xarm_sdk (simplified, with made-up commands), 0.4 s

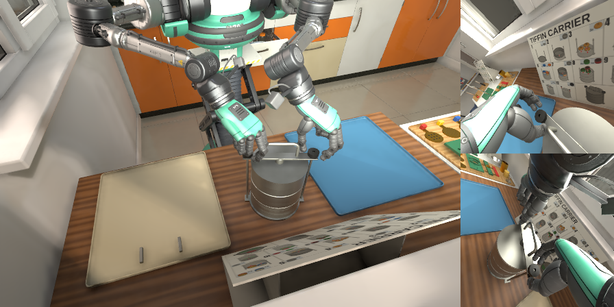R 594 -152 206, 1 0 -100, 86 51 1, 34, tips 15 22 125, 24 71 125, 7 71 125, -10 40 66, -21 39 60. L 655 -4 205, 0 0 -100, -74 -67 0, 34, tips 15 -23 125, 24 -71 126, 7 -72 126, -10 -40 66, -21 -39 59. Base. Camera 987 -325 624, -68 22 -70, 35 94 -5
right.set_servo_cartesian([593.8, -152.4, 205.9, 179.5, 0.1, 120.7])
right.set_gripper_position(298)
right.move_thumb(14.6, 22.2, 124.7)
right.move_index(23.9, 71.0, 125.2)
right.move_middle(6.7, 70.8, 125.2)
right.move_ring(-9.5, 39.6, 65.6)
right.move_little(-21.1, 39.0, 59.6)
left.set_servo_cartesian([655.0, -4.1, 205.2, 180.0, -0.2, -47.7])
left.set_gripper_position(302)
left.move_thumb(14.8, -22.5, 124.8)
left.move_index(23.7, -71.5, 125.5)
left.move_middle(6.6, -71.6, 125.8)
left.move_ring(-9.8, -39.9, 66.0)
left.move_little(-21.0, -38.8, 59.4)
base.move(0.0, 0.0, 0.0)

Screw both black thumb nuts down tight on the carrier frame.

right.set_servo_cartesian([593.1, -153.0, 204.4, 179.5, -0.5, 119.7])
right.set_gripper_position(192)
right.move_thumb(14.6, 29.2, 124.8)
right.move_index(23.9, 66.0, 125.2)
right.move_middle(6.7, 65.8, 125.2)
right.move_ring(-9.6, 39.8, 65.3)
right.move_little(-20.8, 38.9, 59.4)
left.set_servo_cartesian([654.5, -4.5, 204.7, 180.1, 0.4, -48.7])
left.set_gripper_position(186)
left.move_thumb(14.8, -29.5, 124.8)
left.move_index(23.7, -65.5, 125.5)
left.move_middle(6.6, -65.6, 125.8)
left.move_ring(-9.8, -39.8, 65.9)
left.move_little(-20.7, -38.8, 59.5)
base.move(-0.1, 0.1, 0.0)
